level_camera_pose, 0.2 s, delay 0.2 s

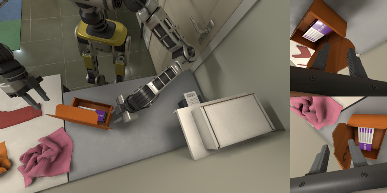R -370 556 160, 28 81 -52, 18 48 86, 40. L -70 601 117, -54 82 -20, 37 2 -93, 37. Base. Camera 757, 10 93 34, 99 -11 0
R408639290528581448518548586040 L482650279446582480537502407037 B500500500

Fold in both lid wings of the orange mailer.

R407644285538587470520524595040 L482644270452587487484477404042
